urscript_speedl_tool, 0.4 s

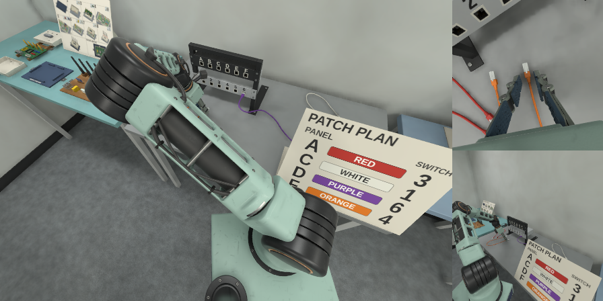R -111 608 603, 22 94 27, 78 0 -63, 30. Base. Camera 642, 0 85 53, 100 0 0

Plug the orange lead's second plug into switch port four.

speedl(in_tool([0.002, -0.001, 0.018, 0.00, 0.00, 0.01]), a=5)
rq_move(199)
set_base([0.000, 0.000, 0.000])
